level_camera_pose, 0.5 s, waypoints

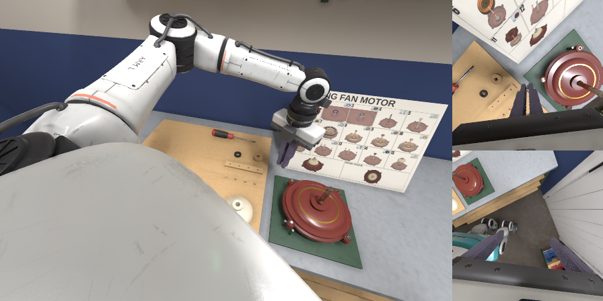R 401 98 -236, 0 100 0, 65 0 -76, 128. L 186 421 355, 0 100 0, 63 0 -77, 8. Base. Head 49 46. Camera 528, 0 72 70, 100 0 0
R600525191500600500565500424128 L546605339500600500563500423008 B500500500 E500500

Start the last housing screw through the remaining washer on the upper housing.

R600524191 L571606329500600500595500469000 E499500
